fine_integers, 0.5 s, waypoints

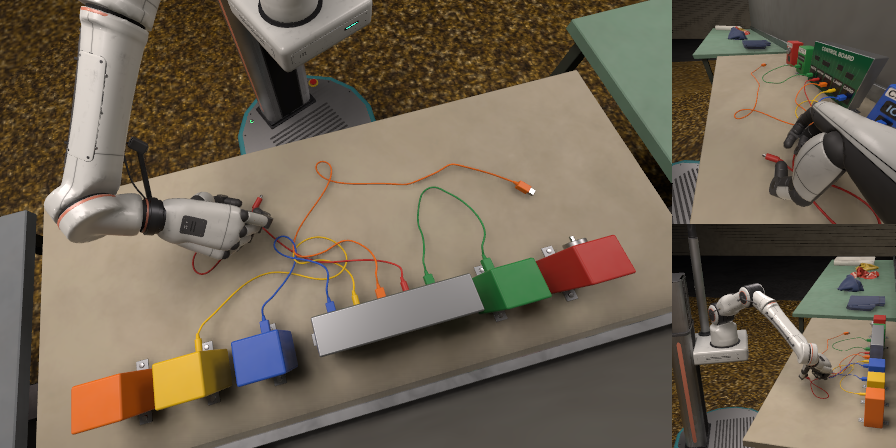R 469 -396 846, -26 44 -86, 87 50 0, 14, tips 24 41 155, 24 92 157, 9 62 106, -14 57 93, -30 55 84. Base. Camera 815 -380 1510, -29 16 -94, 60 80 -4
46928,-39569,84636,-13296,-22965,-3637,1436,2422,4142,15480,2430,9235,15654,926,6181,10557,-1427,5682,9349,-3010,5536,8439,0,0,0

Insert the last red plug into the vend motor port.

45998,-38156,81918,-13295,-22971,-3632,1431,2425,4146,15487,2391,9212,15637,922,6195,10582,-1436,5726,9330,-2962,5540,8435,24,-5,6
